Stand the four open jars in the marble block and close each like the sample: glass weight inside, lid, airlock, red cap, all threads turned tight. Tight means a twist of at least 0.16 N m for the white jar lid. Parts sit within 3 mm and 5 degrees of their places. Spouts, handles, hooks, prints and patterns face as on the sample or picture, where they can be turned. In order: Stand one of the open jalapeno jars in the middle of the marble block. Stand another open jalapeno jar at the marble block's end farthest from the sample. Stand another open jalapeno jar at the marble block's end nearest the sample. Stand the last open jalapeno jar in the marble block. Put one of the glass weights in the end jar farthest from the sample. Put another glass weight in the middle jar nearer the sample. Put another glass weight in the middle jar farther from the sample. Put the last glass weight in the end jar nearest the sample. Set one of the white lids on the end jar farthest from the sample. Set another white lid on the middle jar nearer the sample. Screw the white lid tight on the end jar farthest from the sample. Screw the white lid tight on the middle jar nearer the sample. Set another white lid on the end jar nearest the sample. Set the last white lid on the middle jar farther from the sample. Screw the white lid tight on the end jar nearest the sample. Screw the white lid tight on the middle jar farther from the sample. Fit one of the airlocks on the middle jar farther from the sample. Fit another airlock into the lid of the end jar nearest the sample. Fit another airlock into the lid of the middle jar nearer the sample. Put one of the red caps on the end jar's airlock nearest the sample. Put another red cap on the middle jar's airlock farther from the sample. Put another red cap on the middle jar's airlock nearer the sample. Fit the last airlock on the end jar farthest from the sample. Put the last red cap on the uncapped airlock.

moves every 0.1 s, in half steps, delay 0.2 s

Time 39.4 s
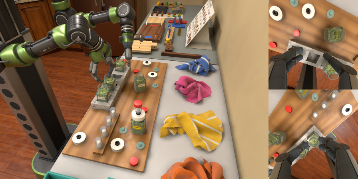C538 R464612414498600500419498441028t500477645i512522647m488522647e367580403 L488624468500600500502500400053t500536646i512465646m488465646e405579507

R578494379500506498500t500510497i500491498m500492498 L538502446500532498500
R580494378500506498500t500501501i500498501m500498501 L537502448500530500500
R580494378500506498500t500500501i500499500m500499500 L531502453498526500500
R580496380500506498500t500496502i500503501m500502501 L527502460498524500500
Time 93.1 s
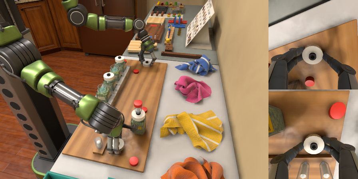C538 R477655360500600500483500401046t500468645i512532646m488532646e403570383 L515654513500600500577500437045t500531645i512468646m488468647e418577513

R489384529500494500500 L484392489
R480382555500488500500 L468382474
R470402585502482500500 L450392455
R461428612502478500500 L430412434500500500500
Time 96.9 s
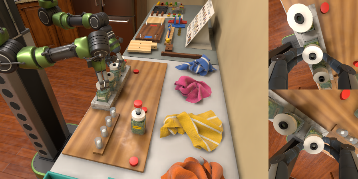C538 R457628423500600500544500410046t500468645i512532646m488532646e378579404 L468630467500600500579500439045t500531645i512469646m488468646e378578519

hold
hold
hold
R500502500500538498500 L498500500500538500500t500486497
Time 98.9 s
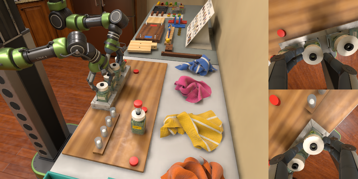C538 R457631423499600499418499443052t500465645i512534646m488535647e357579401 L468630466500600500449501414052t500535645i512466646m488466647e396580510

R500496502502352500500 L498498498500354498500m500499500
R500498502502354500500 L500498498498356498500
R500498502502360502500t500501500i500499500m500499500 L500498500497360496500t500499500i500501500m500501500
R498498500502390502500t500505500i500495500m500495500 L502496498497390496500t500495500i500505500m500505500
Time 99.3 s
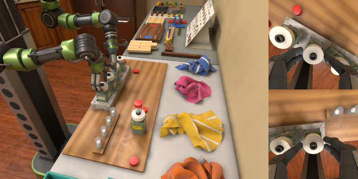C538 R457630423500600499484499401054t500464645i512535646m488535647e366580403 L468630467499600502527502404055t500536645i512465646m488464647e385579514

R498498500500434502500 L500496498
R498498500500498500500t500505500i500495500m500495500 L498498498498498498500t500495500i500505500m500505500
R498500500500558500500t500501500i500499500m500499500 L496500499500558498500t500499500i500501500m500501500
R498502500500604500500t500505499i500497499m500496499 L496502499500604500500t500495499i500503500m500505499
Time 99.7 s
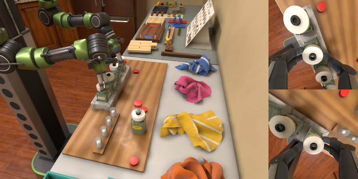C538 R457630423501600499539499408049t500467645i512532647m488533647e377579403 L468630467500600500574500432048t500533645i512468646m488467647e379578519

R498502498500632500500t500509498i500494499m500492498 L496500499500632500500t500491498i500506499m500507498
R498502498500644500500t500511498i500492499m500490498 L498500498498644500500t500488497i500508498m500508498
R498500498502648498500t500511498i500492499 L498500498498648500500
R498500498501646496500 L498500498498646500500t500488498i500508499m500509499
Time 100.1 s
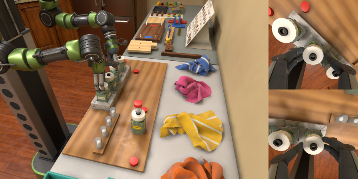C538 R457631423499600499476499403047t500467645i512531646m488532646e367580403 L468630467500600501519501402046t500532645i512469646m488468646e384579514

R498500500501642496500t500511498 L498500500498642500500t500489498
R498500500501626496500t500507499i500495499m500494499 L498498500498626500500t500493499i500505499m500506499
R498498502501586496500t500502500i500499500m500499500 L498498500498586502500t500498500i500501500m500501500
R500498502499532496500t500499500i500501500m500501500 L498498500500532502500t500501500i500499500m500499500
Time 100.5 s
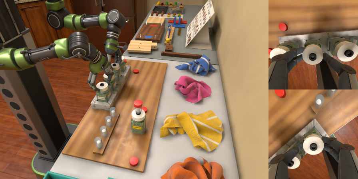C538 R457631423499600499419499442047t500467645i512531646m488532646e359579402 L468631467501600500450501413046t500532645i512469646m488468647e393580511

R498498502500464498500t500497500i500502500m500502500 L498498500500464502500t500502500i500498500m500498500
R498498502498412500500t500496500i500503500m500503500 L498498500500412500500t500503500i500497500m500497500
R498498502500378500500 L498498500500376500500
R498498502500362500500t500499500i500502500 L498498500500360498500
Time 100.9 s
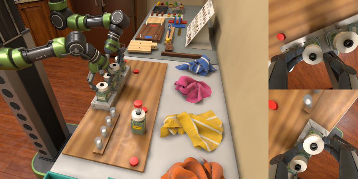C538 R457631423500600499411499454051t500465645i512533647m488534647e356579401 L468630466500600500438500421050t500534645i512467647m488466647e398580509

R500498502502354500500i500502500 L498498500500354498500
R500498502502352500500 L500498500500354498500t500501500i500499500
R500498502502354500500 L500498500498356498500
R500498502502362500500t500502500i500498500m500497500 L502498500497364496500t500498500i500502500m500503500
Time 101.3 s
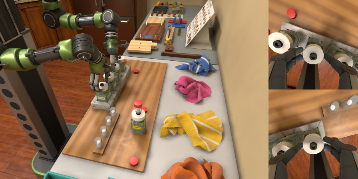C538 R457631423500600498468498405055t500463645i512535646m488536647e363580403 L468631467499600501511501401054t500536645i512465646m488464647e387579513

R498496500502398502500t500505500i500495500m500495500 L500496498497400496500t500495500i500505500m500505500
R498496500500444502500m500495500 Lm500505500
R498498500500512502500t500505500i500495500m500495500 L498498498500512498500t500495500i500505500m500505500
R498502500500570500500t500499500i500499500m500500499 L496500499500568498500t500499500i500501500m500502500
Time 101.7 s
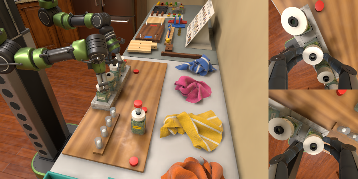C538 R457630423501600500539499408049t500466645i512532647m488533647e377579403 L468630467499600500574500432049t500533645i512468647m488467647e379578519

R498502498500612500500t500504499i500497499m500496499 L496502499500612500500t500494499i500504499m500505499
R498502498500634500500t500508498i500495499m500493499 L496500499500634500500t500490497i500507498m500507498
R498500498500644498500t500512498i500492499m500490499 L498500498498644500500t500488497i500508498m500508498
R500500500502648498500t500511498i500493499m500492499 L498500498498648500500i500507499
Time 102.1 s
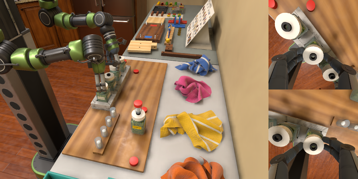C538 R457631423500600499502499400048t500467645i512531646m488532646e373579403 L468631467500600501544501410047t500533645i512469646m488468647e380578517

R498500500501646496500t500511498i500492499m500491499 L498500500498646500500
R498500500501642496500 L498500500498642500500
R500498500501620496500 L498498500498620502500
R500498502501578496500 L498498500498578502500
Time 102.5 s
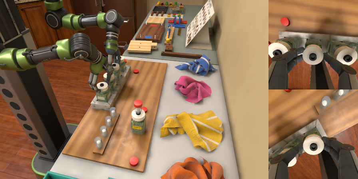C538 R457631423499600499422498437046t500468645i512530646m488531647e358579402 L468631467501600501455501411046t500532645i512469646m488468646e394580510

hold
R500498502499512496500
R500498502
hold
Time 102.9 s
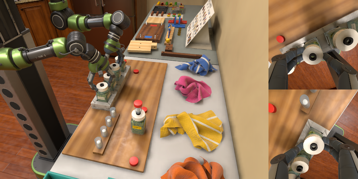C538 R457631423500600500406500467046t500468645i512531647m488532647e356579401 L468631466500600500428500431046t500532645i512469646m488468646e399580509

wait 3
L498498502
hold
hold
Rt500506499i500495499m500495499 Lt500495499i500504499m500505499
R500498502500492500500t500501500i500499500m500499500 L498498502500492500500t500499500i500501500m500501500
R498498502500460500500t500499500i500501500m500501500 L498498502500460500500t500501500i500499500m500499500
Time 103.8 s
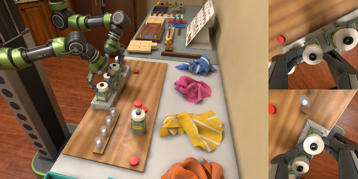C538 R457631423500600499405500467046t500468645i512531647m488532647e356579401 L468631467500600500428500431046t500532645i512469646m488468646e399580508

R498498502500422500500t500497500i500502500m500502500 L498498500500424500500t500502500i500497500m500497500
R498498502500392500500t500496500i500503500m500503500 L498498500500396500500t500503500i500497500m500497500
R498498502500380498500 L498498500500384498500t500502500
R500498502502376500500 L500498500500380498500
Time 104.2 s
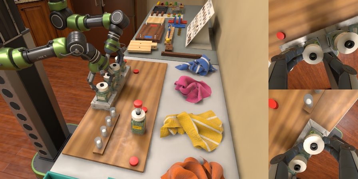C538 R457631423499600499412499452050t500466645i512533647m488534647e357579401 L468631467500600500441500419050t500534645i512467646m488467647e397580509

R500498502502376500500i500502500 L498498500500378498500i500499500
R500498502502376500500 L500498500500378498500
R498498500502376500500 L500500500498378498500
R498498500500376500500 L500498500498378498500
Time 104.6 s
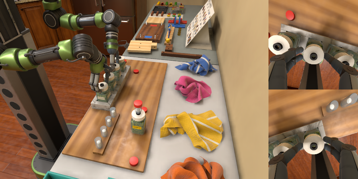C538 R457631423500600499471499404055t500464645i512535647m488536647e367580403 L468631467500600501512501401054t500536645i512465646m488465647e384579514

R498498500500382502500t500504500i500496500m500495500 L498498500498386498500t500496500i500504500m500504500
R498498502500416502500t500505500i500495500 L498496498497418496500i500505500m500505500
R498498500500460502500i500495500m500495500 L498498498500462498500t500500501m500505500
R498498500500522500500t500499500i500495500m500499500 L498500498500522498500i500505500m500505500
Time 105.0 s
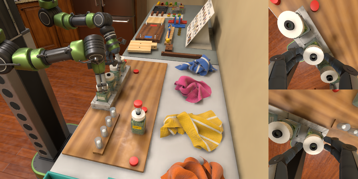C538 R457631423501600499530499405054t500464645i512535647m488535647e375579403 L468631467499600501566501425053t500536645i512466646m488465647e379578518

R498500500500572500500i500495500 L496502499500570500500t500499500i500501500m500501500
R498500500500606500500t500503500i500499500m500497500 L498500498500604500500t500494499i500503499m500503499
R498500498502620500500t500508499i500497499m500494499 L498500498500618500500t500490498i500506499m500506499
R498500498502624500500t500512498i500493498m500491498 L498500498498622500500t500488497i500508498m500508498
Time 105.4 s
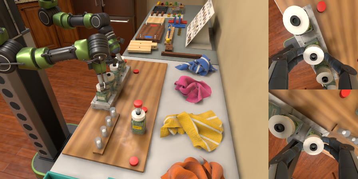C538 R457631423501600499534499406049t500465645i512530647m488533647e376579403 L468631467500600500568501427049t500536646i512470647m488469647e379578518

R498500500502624498500i500491498m500490498 L498498498498622500500t500489498
R496500501500624498500t500511498i500491498m500489498 L498498498498622500500t500489498i500509498m500509498
R496500501500624498500 L498498500498624500500
R496500501502624498500 L498498500498624500500
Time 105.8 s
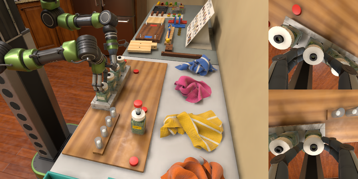C538 R457631423499600499468499405046t500468645i512530646m488532647e366580403 L468631467500600501508501400046t500533645i512470646m488469646e385579514

R498500502501618496500t500508499i500493499m500492499 L498498500498616500500t500492499i500507499m500507499
R498498502501586496500t500503500i500498500m500497500 L498498500498582502500t500497500i500502500m500502500
R499498504501540496500t500499500i500501500m500501500 L498496500500538502500t500501500i500499500m500499500
R498498502500480498500t500498500i500502500m500502500 L498498500500478502500t500502500i500498500m500498500
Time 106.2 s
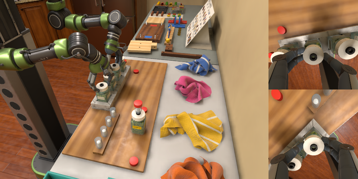C538 R457631423499600499415499447046t500468645i512530646m488532647e357579401 L468631467501600500443501418046t500534645i512470646m488470646e396580510

R496498503500430500500t500497500i500503500m500503500 L496498501500430500500t500503500i500497500m500497500
R498498502500396500500t500497500i500503500m500503500 L496498501500396500500
R498498502500382500500t500498500 L498498500500382500500
R501498504502376498500i500503500m500501500 L500498500500378498500t500499500i500497500m500498500
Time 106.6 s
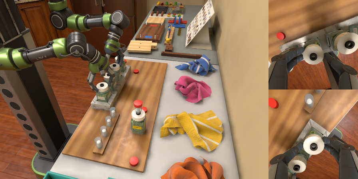C538 R457631423499600499413499451051t500465645i512532647m488534647e356579401 L468631467500600500441500420051t500536645i512468646m488467647e397580509

R500498502502376498500 L500498500500378498500t500499500
R500498502502376500500 L500498500500378498500t500499500
R500498500500376500500 L500498500498378498500t500501500m500499500
R498498500500376502500 L498498500498378498500
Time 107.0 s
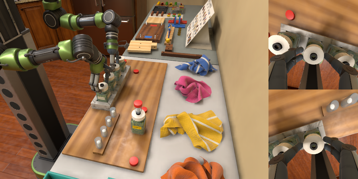C538 R457631423500600499463499407055t500463645i512535647m488536647e364580403 L468631467500600501504501400054t500537645i512465646m488465646e386579513

R498498500500384502500t500504500i500496500m500495500 L498498500497386496500t500496500i500504500m500504500
R498498502500416502500t500505500i500495500 L500498498497418496500t500495500i500505500m500505500
R498498500500462502500t500505500i500495500m500494500 L500498498500462498500t500495500m500505500
R498500500500524500500t500499500i500495500m500494500 L498500498500524500500t500501500i500505500m500500501
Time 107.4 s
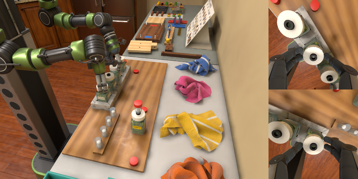C538 R457631423501600499531499405054t500464645i512535647m488535647e376579403 L468631467499600501566501425054t500536645i512465646m488465646e379578518

R498500500500576500500t500501500i500499500m500499500 L496500499500574500500t500499500i500501500m500501500
R498500500500612500500t500505499i500498500m500496499 L496500499500610500500t500494499i500503500m500504499
R498500500502630500500t500511498i500495499m500493498 L498500498500628498500t500489498i500505499m500507498
R498500498502638498500t500513497i500492498m500490497 L498500498498638500500t500487497i500507498m500508498
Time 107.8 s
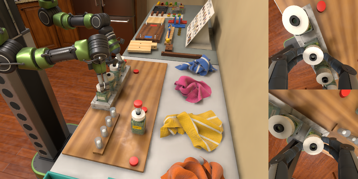C538 R457631423500600499533499406049t500465646i512531647m488532647e376579403 L468631467499600501568501426049t500535646i512469647m488467647e379578518

R498500498502642498500m500490498 L498500498498640500500
R498500498500642498500i500492498 L498498500498642500500i500508499m500508499
R498498500502640498500 L498498500498638500500i500508499m500509499
R498498500501620496500 L498498500498618500500
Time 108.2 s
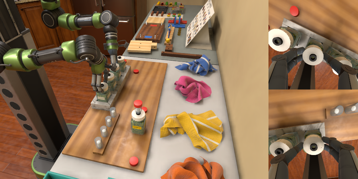C538 R457631423499600499452499413046t500468645i512530646m488532647e362579403 L468631467500600501491501400046t500532645i512469646m488468646e389579512

R498498502501592494500 L496498501498590502500
R498498502499556496500 L496498501500556502500
hold
R501498504500512498500
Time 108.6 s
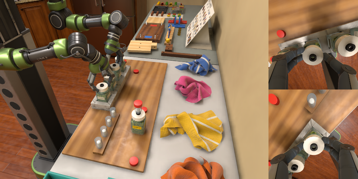C538 R457632423500600500409499459046t500468645i512531646m488532647e356579401 L468631467501600500434500425046t500532645i512469646m488468647e398580509

hold
hold
R498498502
R498498502500500500500
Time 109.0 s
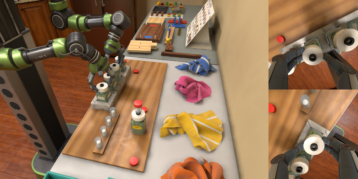C538 R457632423500600499406500466046t500468645i512531646m488533647e356579401 L468631466500600500428500430046t500532645i512469646m488468647e399580508

hold
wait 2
Rt500507499i500494499m500492499
R498496502500494498500t500502500i500498500m500498500
R498496502500466498500t500499500i500501500m500501500
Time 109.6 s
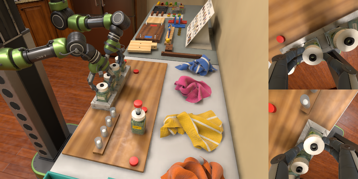C538 R457632423499600499406499465046t500468645i512531646m488533647e356579401 L468631466500600500428500430046t500532645i512469646m488468647e399580509

R498496502500432498500t500498500i500502500m500502500
R498498502500406500500t500497500i500503500m500503500
R498498502500398500500t500500501i500496500m500495499
R498498502502424500500t500500501m500495500
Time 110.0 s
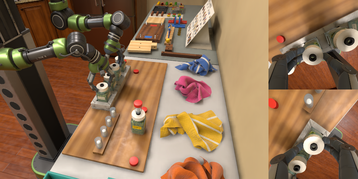C538 R457631423500600499416499446050t500466645i512533646m488534647e357579402 L468631467500600500428500430046t500532645i512469646m488468647e399580509

R500498502502462500500t500501500i500495500m500495500
R500498502502506500500t500503499i500499500m500499500
R500500502500536500500t500507498i500496499m500496499
R498500500500550498500t500511497i500492498m500493498
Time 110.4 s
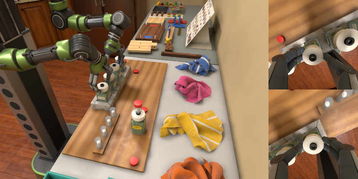C538 R457631423500600499442500418049t500465646i512531647m488532647e360579402 L468631467500600500428500430046t500532645i512469646m488468647e399580509

R498500500500552498500t500511498i500491498m500491498
R498498500500538498500t500509498m500490498
hold
hold
